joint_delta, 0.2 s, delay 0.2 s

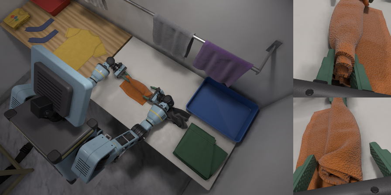R joints 60 9 -1 52 71 -95 89, 584 -144 45, -1 89 -45, 100 0 -1, 90. L joints 62 -5 10 47 52 -92 85, 591 60 20, 0 -89 -46, -100 0 0, 24. Torso joints 447. Base. Camera 213 -483 1267, 25 25 -94, 61 -79 -5

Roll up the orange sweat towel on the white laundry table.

R505497498453496517461500 L500500500499500500501495 B500500500
